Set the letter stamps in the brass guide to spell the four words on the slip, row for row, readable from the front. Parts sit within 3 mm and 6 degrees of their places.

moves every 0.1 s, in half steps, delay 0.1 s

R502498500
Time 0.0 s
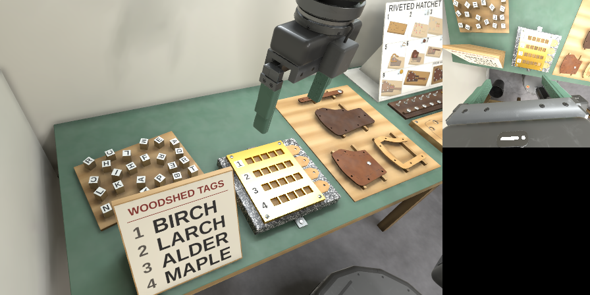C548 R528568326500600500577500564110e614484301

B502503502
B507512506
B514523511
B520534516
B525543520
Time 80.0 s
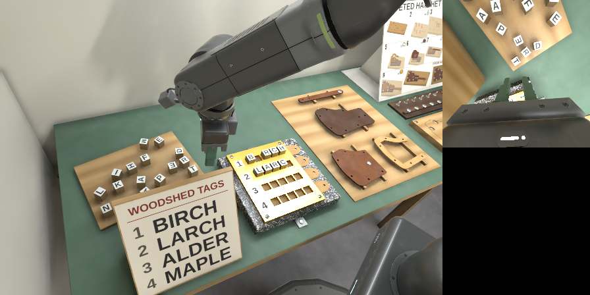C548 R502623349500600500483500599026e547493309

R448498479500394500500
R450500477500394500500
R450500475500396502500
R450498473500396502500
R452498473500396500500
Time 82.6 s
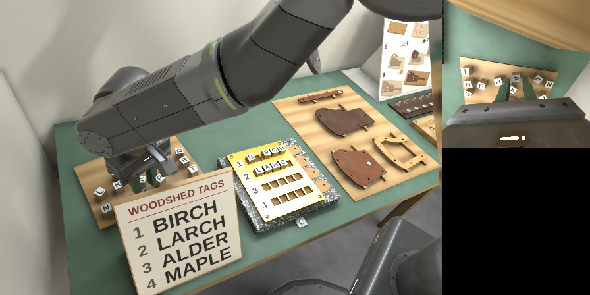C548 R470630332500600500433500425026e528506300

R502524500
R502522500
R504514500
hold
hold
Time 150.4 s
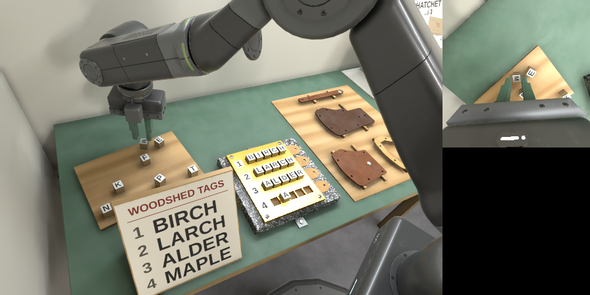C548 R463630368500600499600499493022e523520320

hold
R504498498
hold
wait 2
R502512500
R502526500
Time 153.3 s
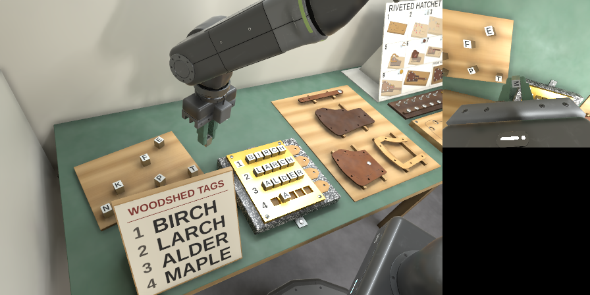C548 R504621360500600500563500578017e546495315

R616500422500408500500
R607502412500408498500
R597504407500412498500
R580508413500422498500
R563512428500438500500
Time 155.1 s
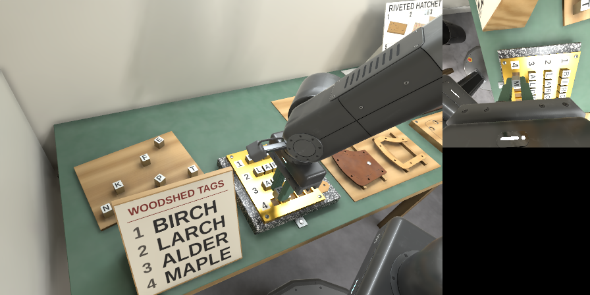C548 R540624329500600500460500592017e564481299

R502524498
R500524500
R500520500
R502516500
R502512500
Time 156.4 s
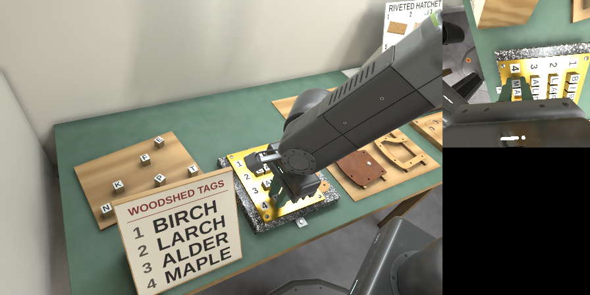C548 R540631329500600500460500592020e557485302

hold
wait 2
R500480500
R500464502
R495466514
R485478533500502500500
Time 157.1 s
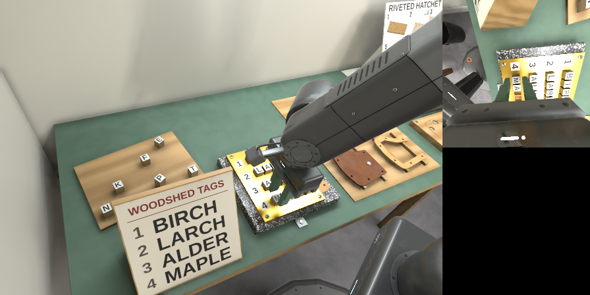C548 R540626329500600500460500592026e561483301

R462486559500506500500
R438490579500510500500
R416494577500512498500
R398498561502512500500
R385498531502512500500
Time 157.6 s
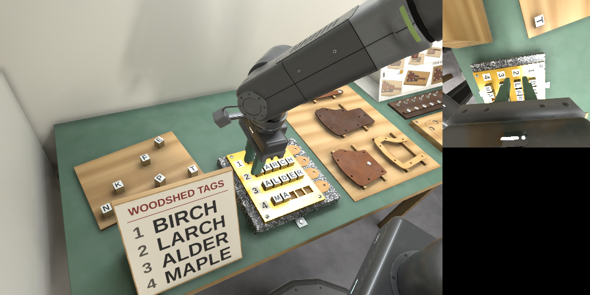C548 R524623346501600500468500595026e558486307

R379498505500510500500
R379498481500510502500
R383500465500512502500
R388498451500512500500
R391500442500512500500
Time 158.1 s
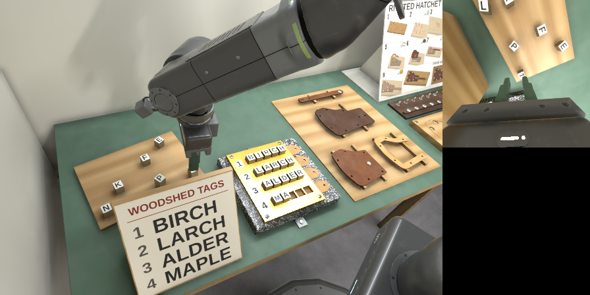C548 R491623344501600500478500598026e542495307

R394506434500512502500
R400514432500510502500
R415522440500510502500
R434526450500508502500
R463524468
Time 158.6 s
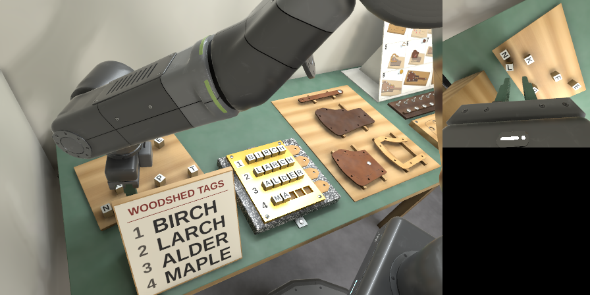C548 R464627327501600500488500599026e527506298

R485518487500502502500
hold
hold
hold
hold
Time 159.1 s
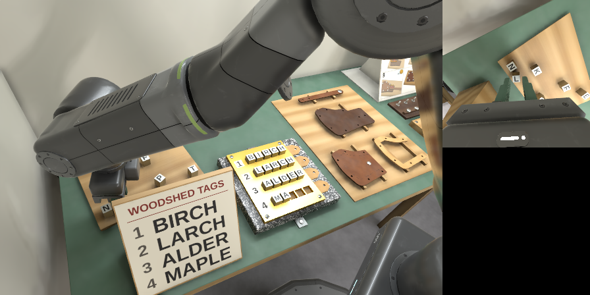C548 R460630324500600500490500599026e523510296

hold
R504498500
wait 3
R502510500
R502524500
R502526500
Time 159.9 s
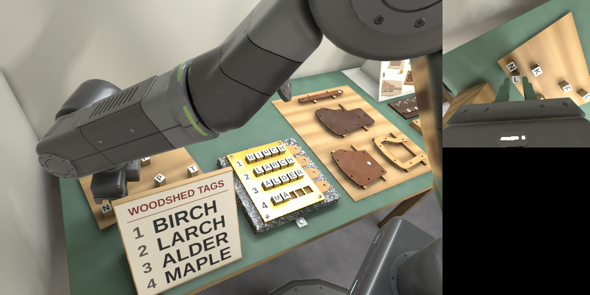C548 R460632324500600500490500599026e523510296

R504518500
R504508500
hold
hold
R502498500500500500474
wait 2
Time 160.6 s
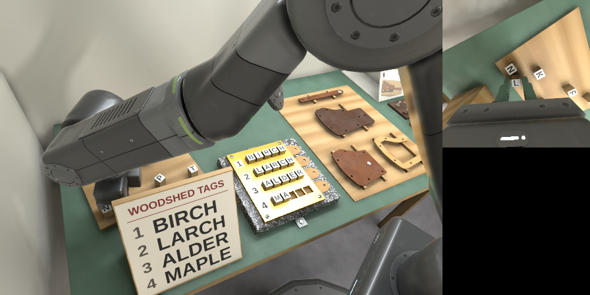C548 R460636324500600500490500599026e521512296

hold
hold
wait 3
R502472500
R504446502
R517440514500506500500
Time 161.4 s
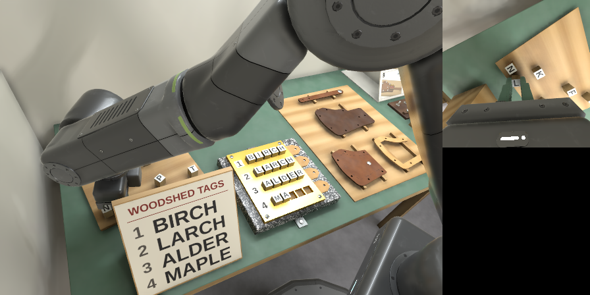C548 R460634324500600500490500599017e522511296

R532450527500514500500
R562462550500526500500
R590472569500538500500
R610482575500546500500
R618490569500548500500
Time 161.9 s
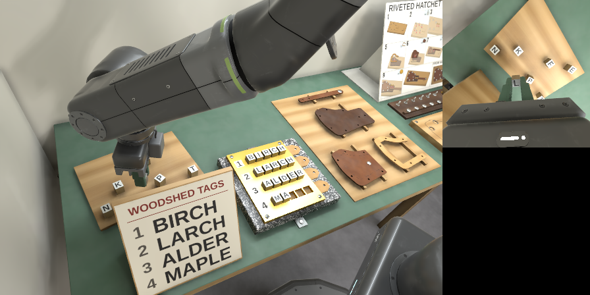C548 R473622334500600500509500600017e533501301

R625496556500548498500
R631498542500548498500
R634500525500546500500
R638498511500546500500
R637498493500548498500
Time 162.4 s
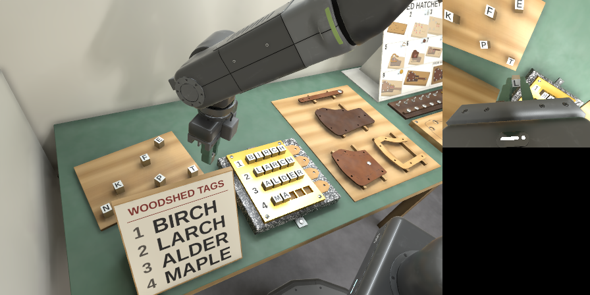C548 R507621348500600500552500586017e550490308

R635500478500548498500
R632502464500546498500
R627504456500546498500
R609508452500540500500
R585510456500532500500
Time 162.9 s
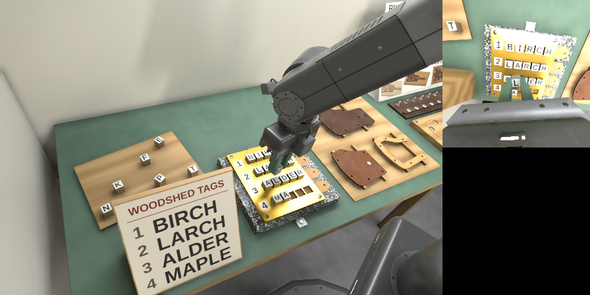C548 R543621342500600500584500554017e568481305

R549510472500520498500
R519508488500508498500
R504504496
hold
hold
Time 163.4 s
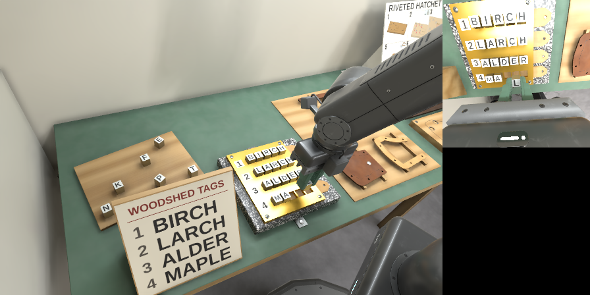C548 R555624335500600500592500540017e571480303

hold
hold
R498500500
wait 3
R502512498
R502526498
R500526500
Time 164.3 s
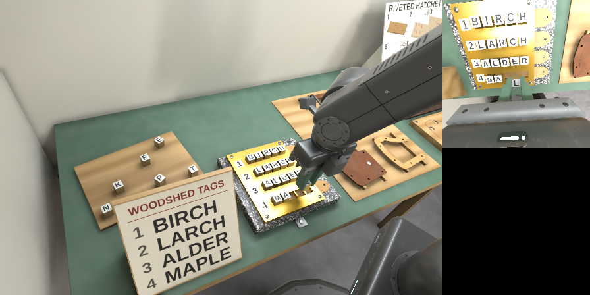C548 R555625335501600500592499540017e570480304

R500520500
R502516498
R502512498
R500506500
hold
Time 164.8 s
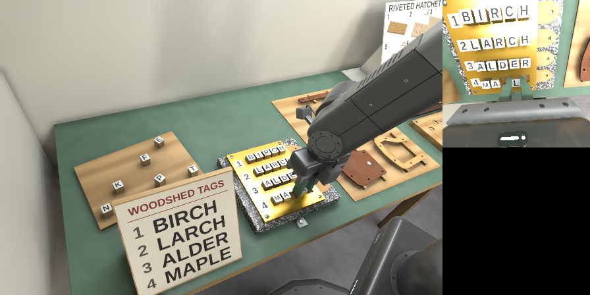C548 R555631335500600500592500540017e564484309

hold
hold
R502500498500500500510
R502500498500500500509
hold
hold
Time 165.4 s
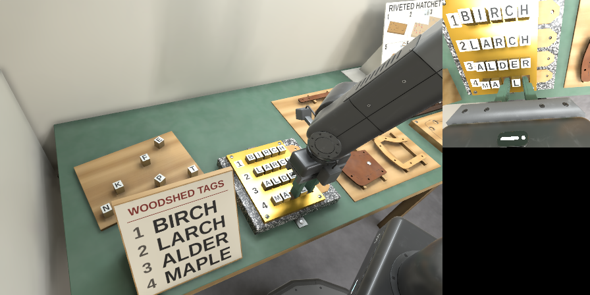C548 R555631335500600500592500540027e564484309

hold
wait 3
R500480500
R498460500500502500500
R488450503500506500500
R467450507500512500500
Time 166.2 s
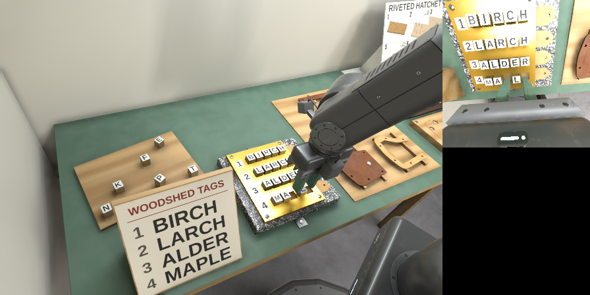C548 R554625335501600500592500539026e568481306

R434458516500526500500
R404470521500538500500
R387482522500542500500
R382492519500544500500
R380498515500546502500
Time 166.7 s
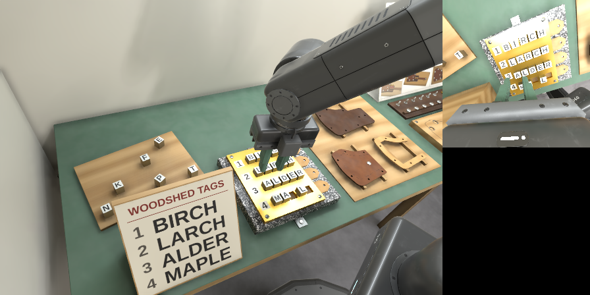C548 R532617340501600500599499510026e567481302

R380500513500546502500
R381500509500544502500
R381502503500544502500
R382512499500546502500
R386526497500544502500
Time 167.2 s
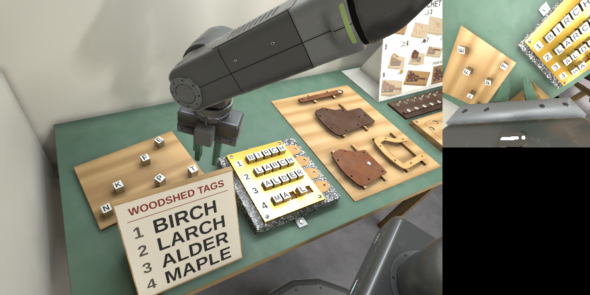C548 R498617343501600500595499467026e550490304

R398542494500538500500
R418552492500532500500
R452546496500520502500
R484532499
R500516500
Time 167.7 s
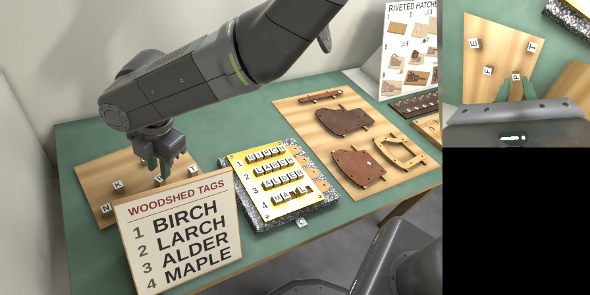C548 R476629342501600499582499442026e531504306

hold
hold
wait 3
R504498500
hold
hold
